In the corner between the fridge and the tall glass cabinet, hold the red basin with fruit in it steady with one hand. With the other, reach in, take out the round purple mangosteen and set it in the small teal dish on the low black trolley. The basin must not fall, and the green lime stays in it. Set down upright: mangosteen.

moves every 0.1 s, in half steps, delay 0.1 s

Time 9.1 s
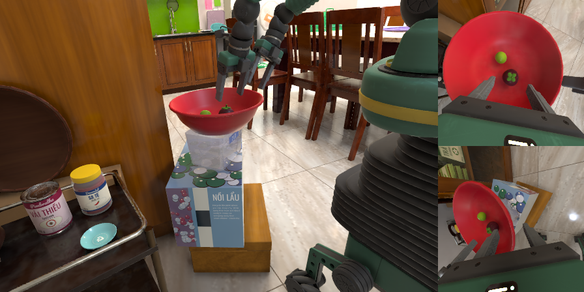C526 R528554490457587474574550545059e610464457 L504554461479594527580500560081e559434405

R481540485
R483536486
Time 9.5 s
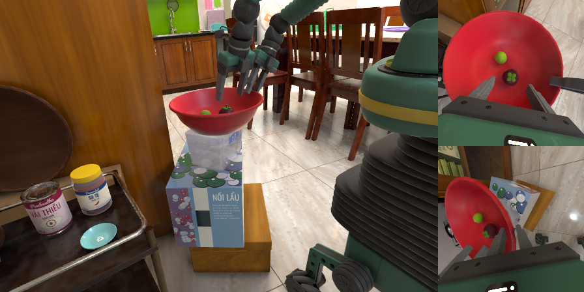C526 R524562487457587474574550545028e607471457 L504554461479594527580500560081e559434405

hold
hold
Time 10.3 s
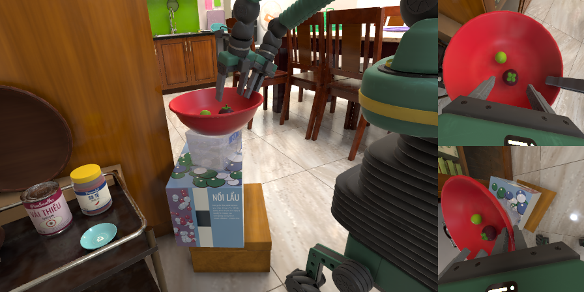C526 R523564487457587474574550545016e607474457 L504554461479594527580500560081e559434405

hold
L500506500
L497518505
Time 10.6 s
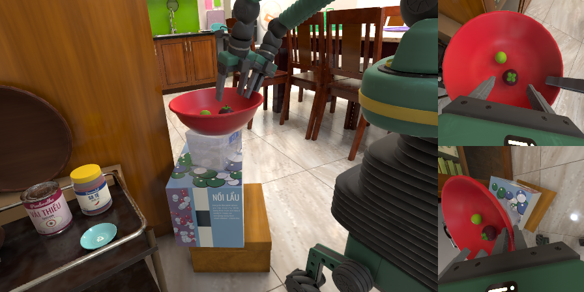C526 R523564487457587474574550545015e607474457 L504554461479594527580500560081e559434405

L490540510
L489556516500502500494
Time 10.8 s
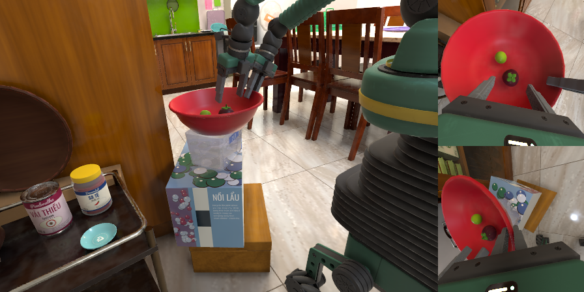C526 R523564487457587474574550545015e607474457 L503556462479594527580500560081e558436406

L489560516
L490554515502500501494
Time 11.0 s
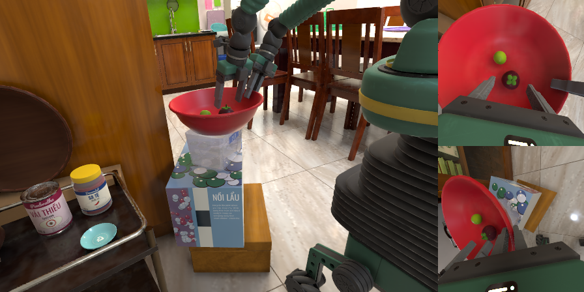C526 R523564487457586474574550545015e607473457 L502563463480594527580500560081e555440409

L490540510502500501496
L495524507
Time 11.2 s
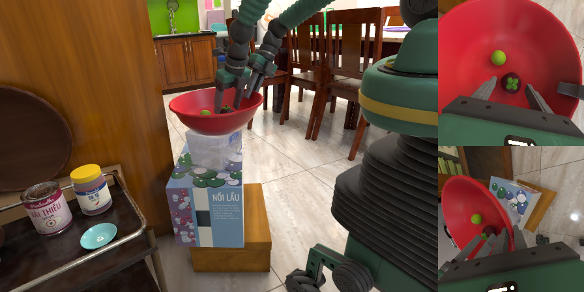C526 R523564487457586474574550545015e607473457 L500569465480594527580500560075e552445412

L498508503
L502500501
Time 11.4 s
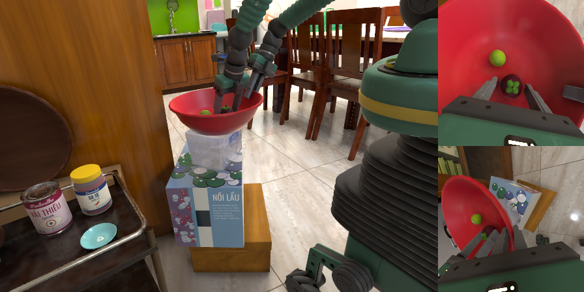C526 R523564487457586474574550545015e607473457 L500572466480594527580500559072e550447413

hold
L503496499500500500494
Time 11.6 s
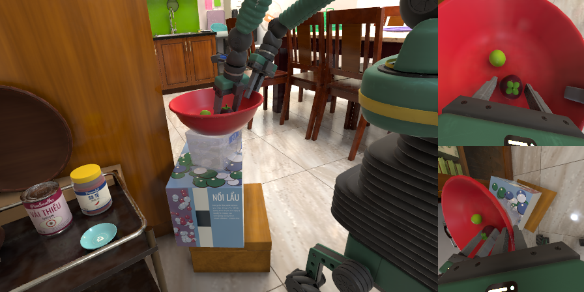C526 R523564487457586474574550545015e607473457 L500573466480594528580500559072e550448413

hold
L501496498500500500494
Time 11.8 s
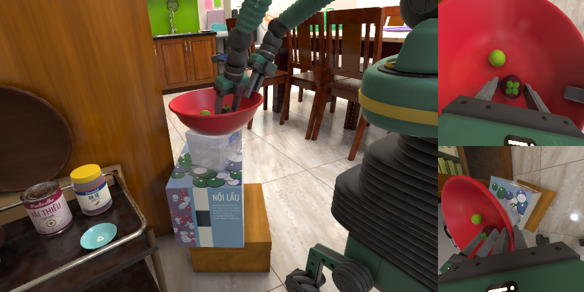C526 R523564487457586474574550545015e607473457 L500573466480594527580500559066e550448413

hold
L503496499499500502494
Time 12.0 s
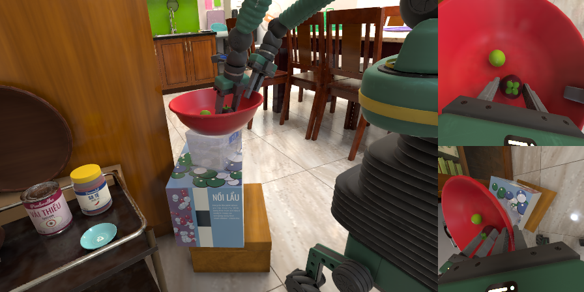C526 R523564487457586474574550545015e607473457 L500573466480594527580500559060e550448413

hold
hold
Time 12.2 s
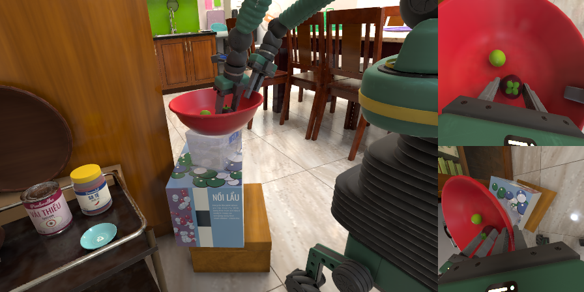C526 R523564487457586474574550545015e607473457 L500573466480594527580500559058e551448414

L501486498
L499472497500500500494
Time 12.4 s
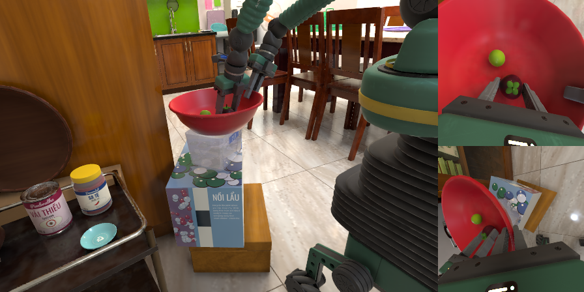C526 R523564487457586474574550545015e607473457 L500573466479594527580501559058e551448414

L498450496
L496430492500498500500e516464477
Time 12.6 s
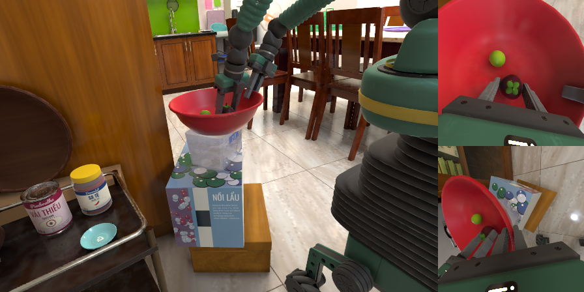C526 R523564487457586474574550545015e607473457 L500570466479594527580501559058e552446413

L486414481500492500500e520456470
L476406469500488500500e524456468
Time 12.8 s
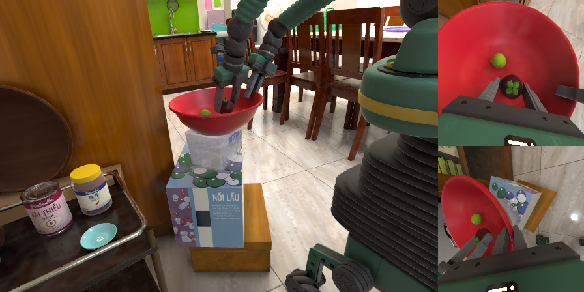C526 R523564487457586474574550545015e607473457 L499564466479594527580500560057e554442410

L467416460500486500500e520464470
L465434456500484500500
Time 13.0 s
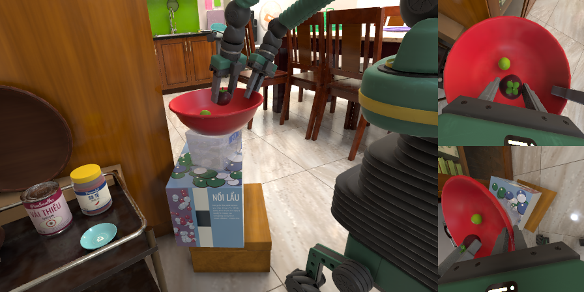C526 R523564487457586474574550545015e607474457 L496552461478594526577500564057e557435405

L469458464500488500500
L480476476500494500500
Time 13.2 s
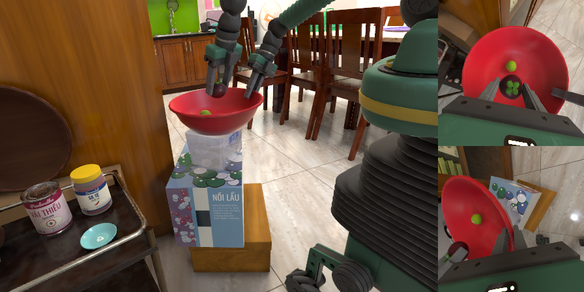C526 R523564487457586474574550545015e607474457 L493547458477594525574500567057e558434403

L492488487
L499494494499498502500
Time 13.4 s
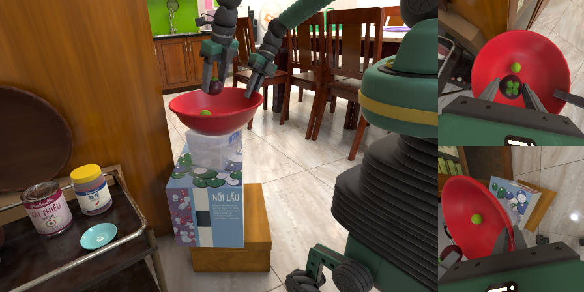C526 R523564487457586474574550545015e607474457 L490545455476594525572500569057e557433402

hold
hold
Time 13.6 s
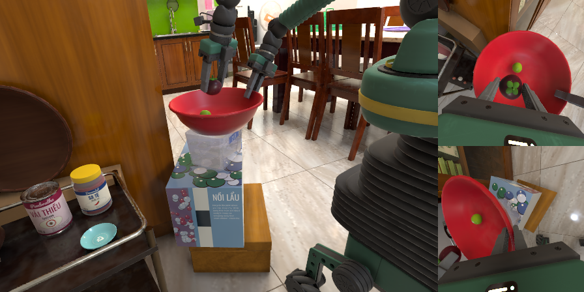C526 R523564487457586474574550545015e607474457 L490544454476594524572500570057e558433402

hold
L494496491
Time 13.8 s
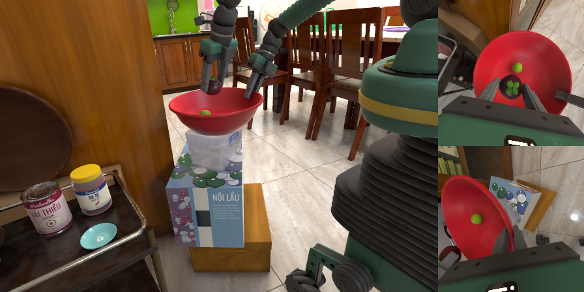C526 R523564487457586474574550545015e607474457 L490544455476594524571501570057e558433402

L483494479
L466494457502496501500
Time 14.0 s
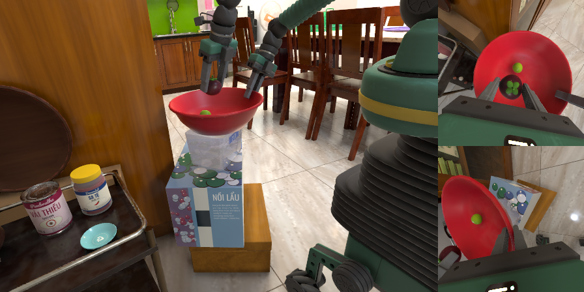C526 R523564487457586474574550545015e607474457 L489544454476594524571501570057e557433402

L451494437502492501500
L439496424500486500500
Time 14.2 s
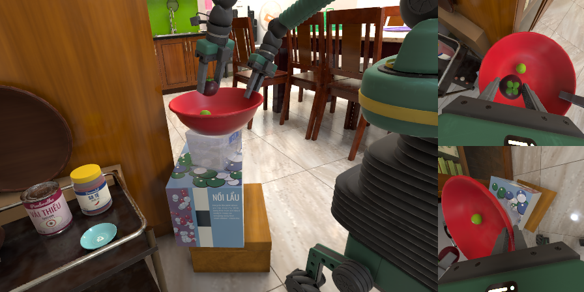C526 R523564487457586474574550545015e607474457 L486544450475594524571501571057e555432400

L431498416500480500500
L429500412500478500500
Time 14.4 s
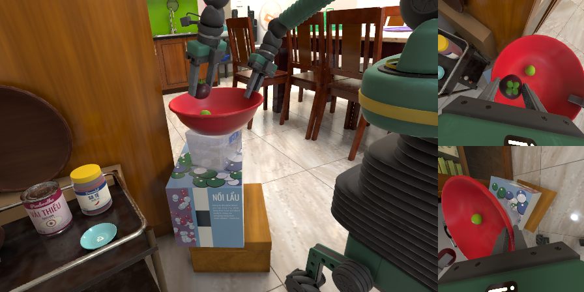C526 R523564487457586474574550545015e607474457 L479544442474594523567500574057e552432397

L429502412499478502500
L429504412501476503500
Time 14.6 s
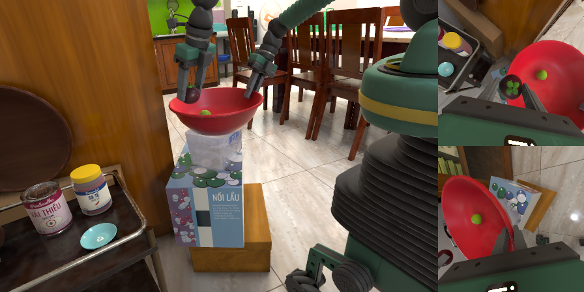C526 R523564487457586474574550545015e607474457 L471545433473594521561500579057e548433395

L429506412501476503500
L430510411502476501500
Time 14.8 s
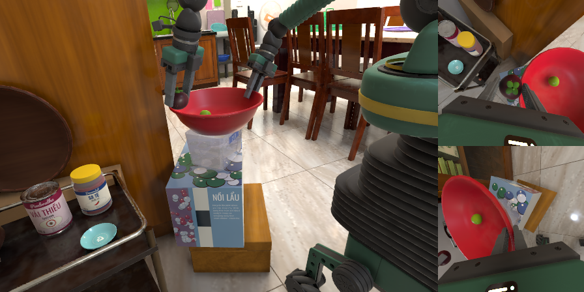C526 R523564487457586474574550545015e607473457 L464546424471594519554500584057e544434393

L431514413500476500500
L431516413499478502500
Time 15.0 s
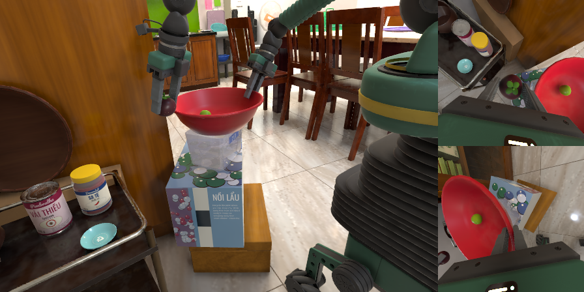C526 R523564487457586474574550545015e607473457 L456547414469594516547500589057e539436391

L433520415501478503500
L434526416501476503500
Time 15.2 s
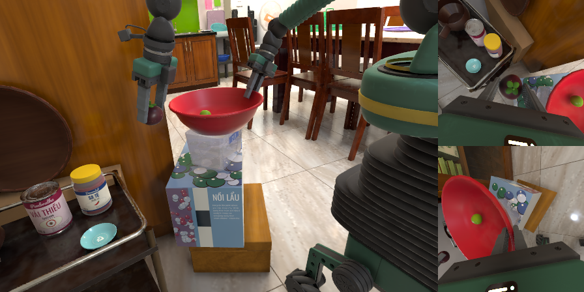C526 R523564487457586474574550545015e607473457 L448549405468594513539500592057e534440390

L433532417501476503500e444548476
L435540421501478503500
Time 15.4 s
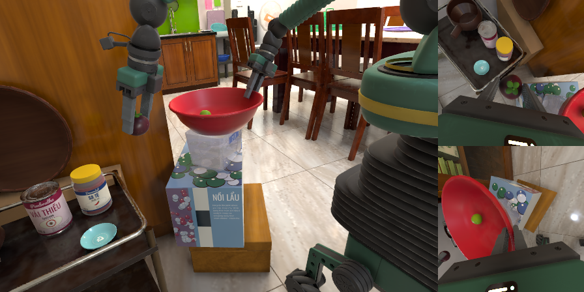C526 R523564487457586474574550545015e607473457 L441553396467594511531500595057e529444388

L439548424501478503500
L444556427501476503500
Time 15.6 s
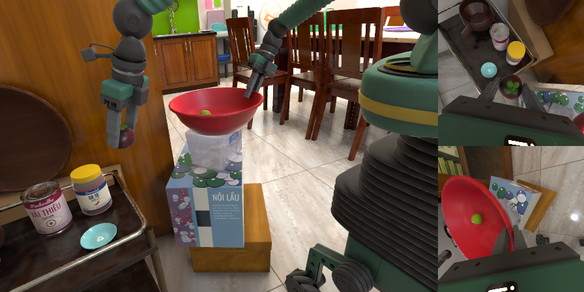C526 R523564487457586474574550545015e607473457 L434557388466594508523500597057e523449385

L446564434501478503500
L453574441499484502500
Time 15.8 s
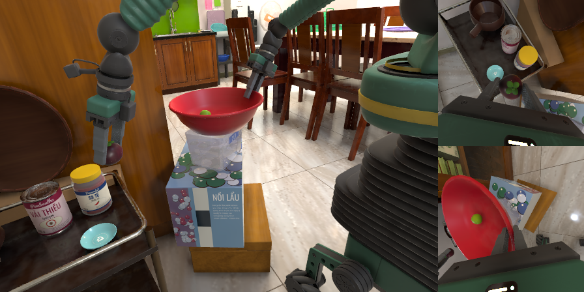C526 R523564487457586474574550545015e607473457 L427564380465593505514500599057e517456382

L459582450499488502500
L467592460
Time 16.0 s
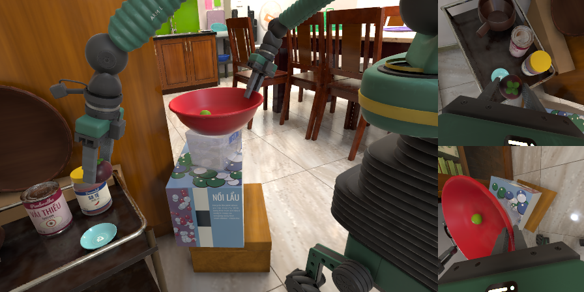C526 R523564487457586474574550545015e607473457 L421574372465594502507500600057e510471379

L476596469
L486590481
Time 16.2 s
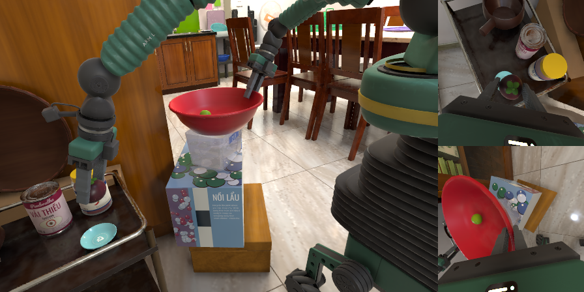C526 R523564487457586474574550545015e607473457 L418582368465594501505500600057e508476377

L494576491
L498552499
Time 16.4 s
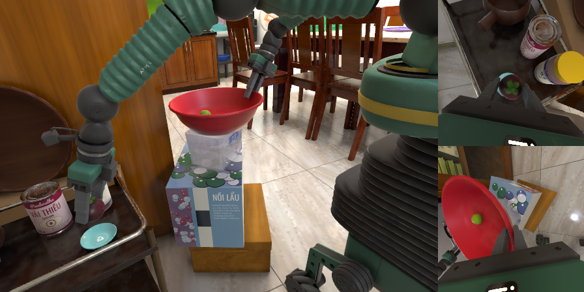C526 R523564487457586474574550545015e607473457 L416592366465594501505500600057e506485374

L500530500
L502510501502500501500
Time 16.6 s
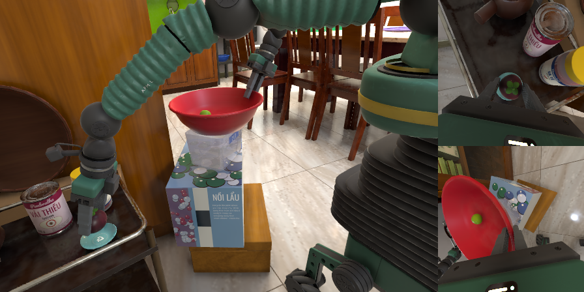C526 R523564487457586474574550545015e607473457 L416599365464593501505500600057e506492373

L502500501
hold
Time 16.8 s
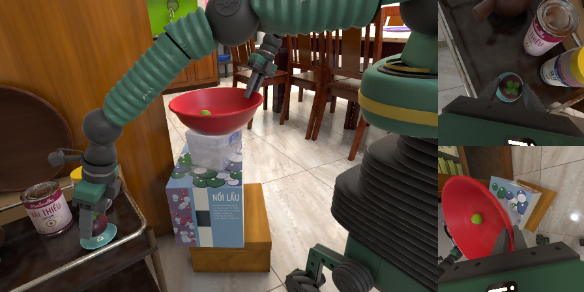C526 R523564487457586474574550545015e607473457 L415601365464593502505500600057e505494372

hold
hold
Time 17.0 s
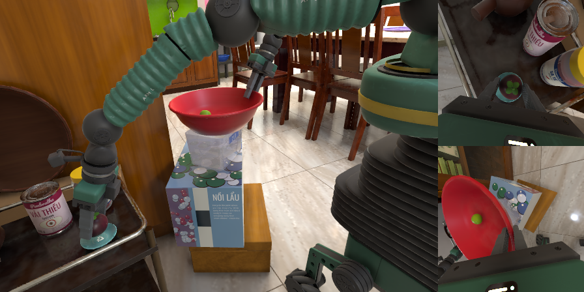C526 R523564487457586474574550545015e607473457 L416601366464593502505500600057e505494372

hold
hold
L504492501
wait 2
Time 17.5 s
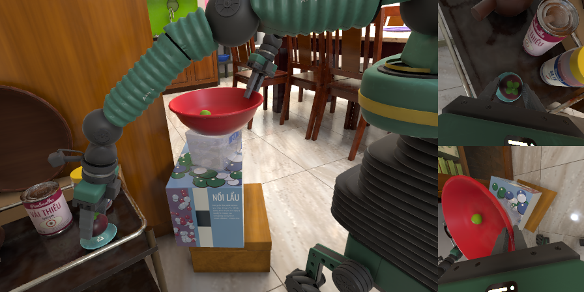C526 R523564487457586474574550545015e607473457 L416601366464593502505500600057e505493372

hold
L502504497
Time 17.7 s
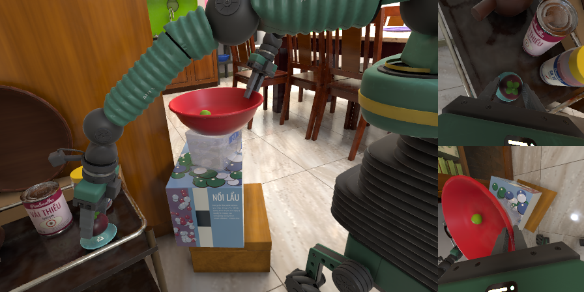C526 R523564487457586474574550545015e607473457 L416601366464593502505500600057e505493372

L503512495
L505518493
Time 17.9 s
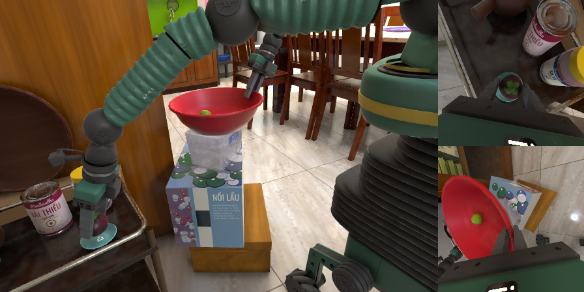C526 R523564487457586474574550545015e607473457 L416601366464593502505500600057e505494372

L504514498500500500500
L503508499
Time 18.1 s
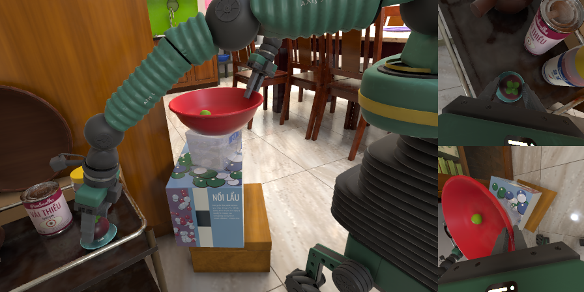C526 R523564487457586474574550545015e607473457 L416604365464593502505500600057e505496371

hold
hold
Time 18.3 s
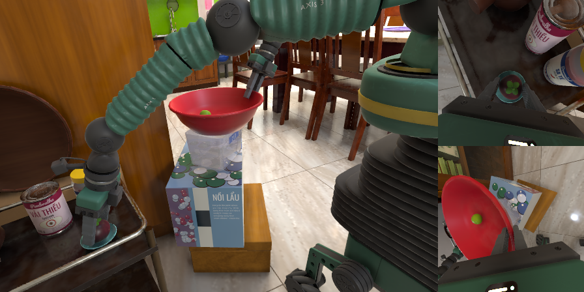C526 R523564487457586474574550545015e607473457 L416606365465593502505500600057e505498371

hold
L503494499500500500517
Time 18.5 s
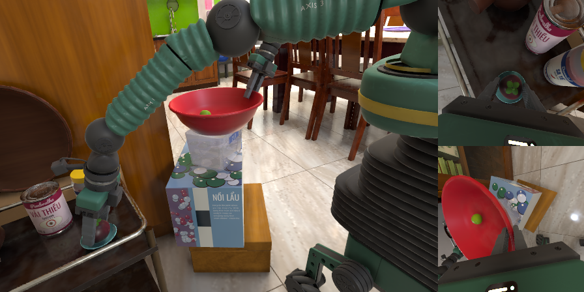C526 R523564487457586474574550545015e607473457 L416606365464593502505500600057e505498371

hold
hold
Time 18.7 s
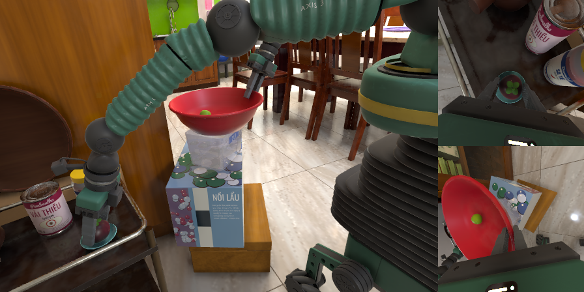C526 R523564487457586474574550545015e607473457 L416606365464593502505500600064e505498371

hold
R503498499501500498530 L503490499
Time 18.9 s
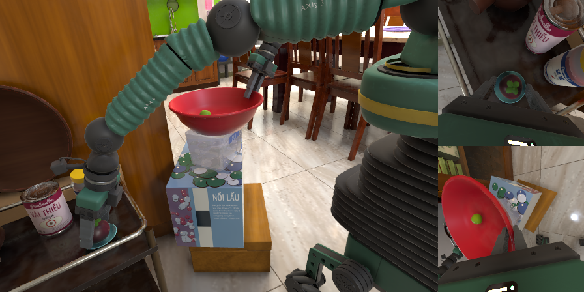C526 R523564487457586474574550545015e607473457 L416605365465593502505500600074e505498371

L504482501
R504496498 L507466500
